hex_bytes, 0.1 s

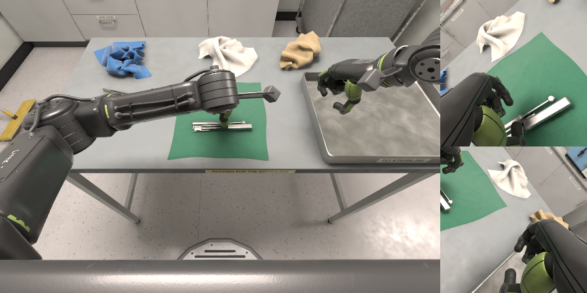R 264 384 365, 0 100 1, -42 -1 91, 16, tips 17 25 106, 17 69 108, 6 43 74, -10 41 66, -21 40 59. L 10 461 382, 1 100 0, 3 0 -100, 15, tips 17 -26 106, 18 -68 108, 6 -44 75, -10 -40 66, -21 -39 59. Base. Head 0 58. Camera 1325, 0 85 53, 100 0 0

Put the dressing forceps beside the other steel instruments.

800800800800800800D3F8008008008008008008008008008008008008008008007327A87CE8007FF83FD82800800800800800800800800800800800800800800800800800800800800
